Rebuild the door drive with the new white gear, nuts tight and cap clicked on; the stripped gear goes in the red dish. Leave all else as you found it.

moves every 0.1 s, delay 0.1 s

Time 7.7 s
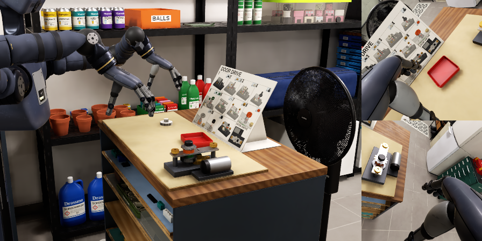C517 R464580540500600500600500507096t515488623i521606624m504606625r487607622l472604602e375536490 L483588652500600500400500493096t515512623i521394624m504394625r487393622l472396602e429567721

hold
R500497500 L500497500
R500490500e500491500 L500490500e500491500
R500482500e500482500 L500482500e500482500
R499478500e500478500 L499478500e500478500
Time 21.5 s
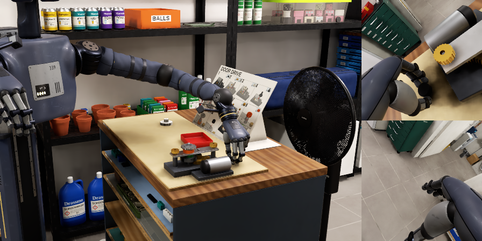C517 R407570478500600500582500443096t515488623i521606624m504606625r487607622l472604602e306526495 L546640601500600500458500591025t514474624i524434626m506434625r490457556l478458550e485581682

Lt501507500i500488500m500492501r500501504l500501503
Li500490499r500503504l501502506
Li500496499m500497500r500501506l501501503
Li500501500r500501503l501502503
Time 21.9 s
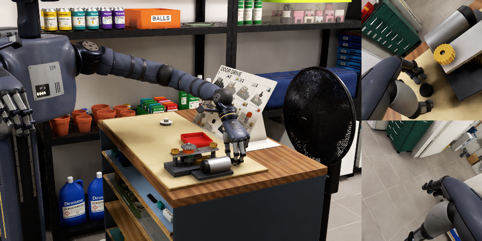C517 R407570478500600500582500443096t515488623i521606624m504606625r487607622l472604602e306526495 L546640601500600500458500591042t515481624i524422625m506426625r490460560l478460555e485581681

L500495500i500503500r500500502l501501503
L499487501r500500502
L499479501r500500502l500500502
L500473500r500500502
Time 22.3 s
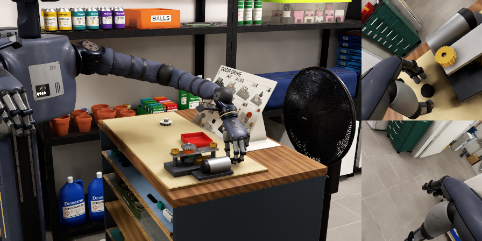C517 R407570478500600500582500443096t515488623i521606624m504606625r487607622l472604602e306526495 L546637601500600500458500591042t515482624i524424625m506425625r490460564l479461558e485579683

L500471500r500500502l500500501
L500470500
L495472498
L488473495t500501500i500499500m500498500
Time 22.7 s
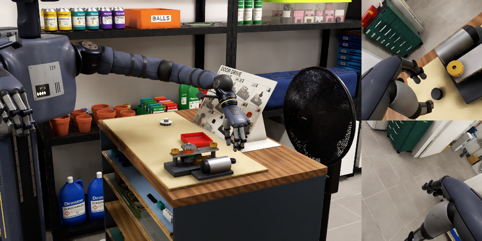C517 R407570478500600500582500443096t515488623i521606624m504606625r487607622l472604602e306526495 L545624601501600500458500591042t515482624i524424625m506425625r490460566l479461559e485575684

L475478489t500510500i500491500m500490500
L459484482
L448489476500500501500e498494507
L444491475
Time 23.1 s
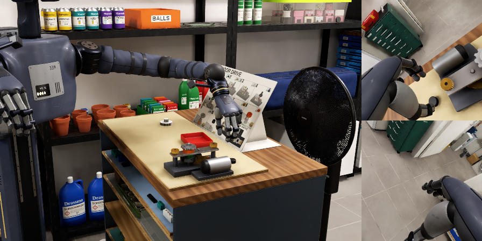C517 R407570478500600500582500443096t515488623i521606624m504606625r487607622l472604602e306526495 L532616595501600500458500591059t515490624i524416625m506416625r490460566l479461559e484573687

L447491477
L452492479
L466498484
L481508491
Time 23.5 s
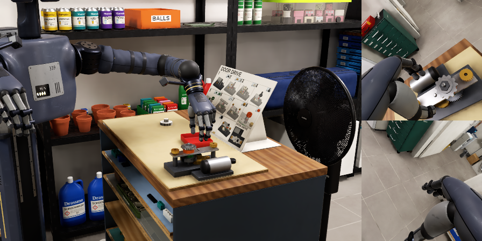C517 R406570478500600500582500443096t515488623i521606624m504606625r487607622l472604602e306526495 L510612585500600500458500591061t515492624i524415625m506415625r490460566l479461559e485573686

L491510496
L497505499
hold
hold
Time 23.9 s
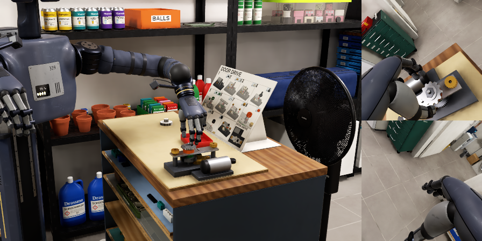C517 R407570478500600500582500443096t515488623i521606624m504606625r487607622l472604602e306526495 L507615584500600500458500591061t515492624i524415625m506415625r490460566l479461559e485574685

L500507501
L500514501
L500516501
L501514501
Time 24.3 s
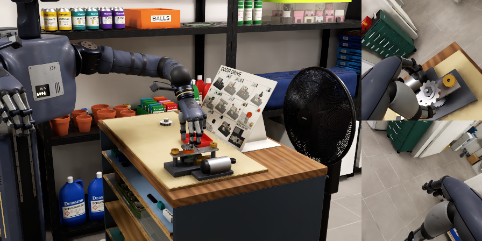C517 R406570478500600500582500443096t515488623i521606624m504606625r487607622l472604602e306526495 L507619584500600500458500591061t515492624i524415625m506415625r490460566l479461559e484575686

L500509500
hold
L500500500500500499500
Lt500494500i500505500m500504500
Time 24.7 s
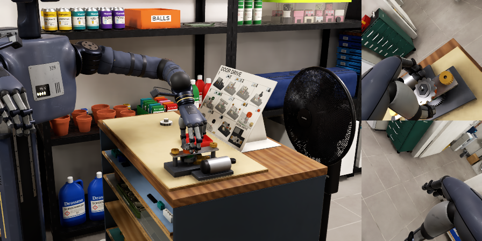C517 R407570478500600500582500443096t515488623i521606624m504606625r487607622l472604602e306526495 L507622584500600500458500591061t515492624i524415625m506415625r490460566l479461559e484576686

Lt500486500i500513500m500512500
Li500513500
Lt500489500i500510500m500511500
Lt501498500i499500500m500498500
